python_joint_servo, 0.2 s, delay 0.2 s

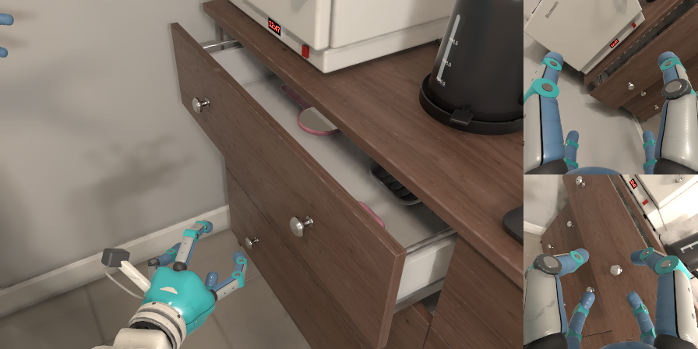R joints 51 19 -14 140 30 -79 100, 504 -53 156, 70 68 -20, 71 -70 9, 67, tips 0 -42 123, 39 0 123, 0 39 123, -39 0 123. L joints 22 95 75 138 90 -97 147, 367 377 373, 96 1 -29, 2 -100 5, 126, tips 0 73 123, 73 0 123, 0 -73 123, -73 0 123. Torso joints 93. Camera 366 -495 671, 34 69 -64, 88 -47 -3
right.servo_j([0.899, 0.336, -0.236, 2.444, 0.518, -1.370, 1.750])
right.gripper.move(0.067)
right.move_thumb(0.000, -0.042, 0.123)
right.move_index(0.039, 0.000, 0.123)
right.move_middle(0.000, 0.039, 0.123)
right.move_ring(-0.039, 0.000, 0.123)
left.servo_j([0.391, 1.662, 1.307, 2.405, 1.567, -1.690, 2.561])
left.gripper.move(0.126)
left.move_thumb(0.000, 0.073, 0.123)
left.move_index(0.073, 0.000, 0.123)
left.move_middle(0.000, -0.073, 0.123)
left.move_ring(-0.073, 0.000, 0.123)
torso.move(0.093)

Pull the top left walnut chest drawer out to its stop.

right.servo_j([0.964, 0.194, -0.413, 2.251, 0.057, -1.427, 1.846])
right.gripper.move(0.059)
right.move_thumb(0.000, -0.037, 0.122)
right.move_index(0.037, 0.000, 0.123)
right.move_middle(0.000, 0.037, 0.123)
right.move_ring(-0.037, 0.000, 0.123)
